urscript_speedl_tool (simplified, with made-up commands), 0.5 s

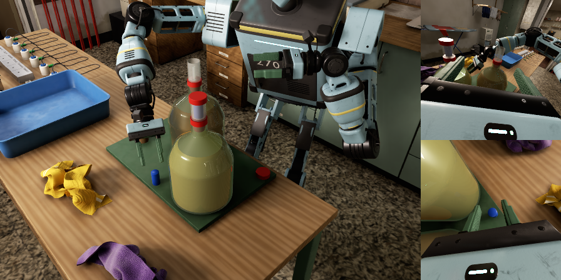R -191 725 859, 20 74 -64, -96 0 -30, 45. L 128 462 961, -99 7 8, 8 5 100, 110. Base. Camera 837, -1 60 80, 100 2 0

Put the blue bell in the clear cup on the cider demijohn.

right: speedl(in_tool([-0.052, -0.007, 0.056, 0.00, 0.00, 0.00]), a=5)
right: rq_move(150)
left: speedl(in_tool([0.000, 0.000, 0.000, 0.00, 0.00, 0.00]), a=5)
left: rq_move(0)
set_base([0.000, 0.000, 0.000])
